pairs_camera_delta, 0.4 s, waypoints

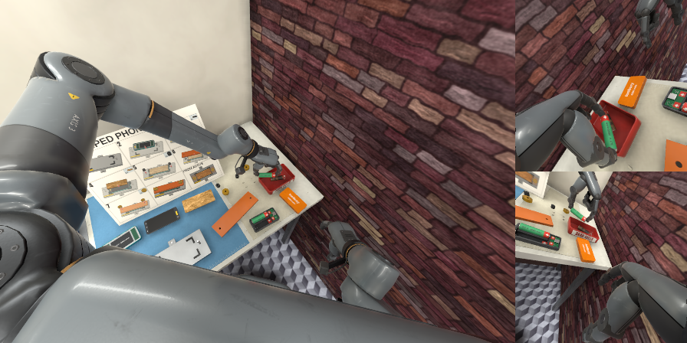R 226 223 609, 0 56 83, 6 -83 56, 53, tips 16 -1 124, 28 93 125, 6 44 75, -13 40 67. L 37 2 734, 0 51 86, -99 14 -8, 39, tips 17 -9 124, 27 -84 125, 6 -45 63, -14 -42 56. Base. Head 12 56. Camera 1506, 0 -56 -83

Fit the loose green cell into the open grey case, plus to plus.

R: position x=+0 y=+0 z=+0 grip=-1 thumb thumb_x=+0 thumb_y=+0 thumb_z=+0 index index_x=+0 index_y=+0 index_z=+0 middle middle_x=+0 middle_y=+0 middle_z=-1 ring ring_x=+0 ring_y=+0 ring_z=+0 | L: position x=-11 y=+108 z=-64 rotation rx=-1.9 ry=-11.2 rz=-17.4 grip=-16 thumb thumb_x=+3 thumb_y=-19 thumb_z=-1 index index_x=-2 index_y=+19 index_z=-2 middle middle_x=+0 middle_y=+0 middle_z=+0 ring ring_x=+0 ring_y=+0 ring_z=+0 | base forward=+0 left=+0 turn_left=+0.0 | head pan=-0.1 tilt=+0.0
